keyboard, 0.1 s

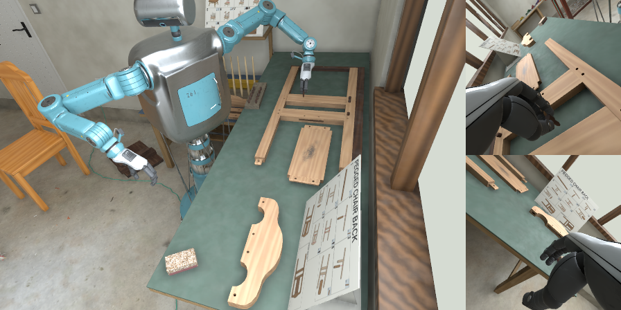R -418 729 759, 0 100 0, 92 0 -40, 64, tips 15 7 124, 21 86 125, 5 86 125. L 273 795 1382, -1 100 1, 21 0 98, 1, tips 14 -37 123, 25 -56 126, 6 -50 124. Base. Camera 896, -8 65 75, 99 13 0

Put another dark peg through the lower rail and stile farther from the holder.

L> d19 s21 q5 x1
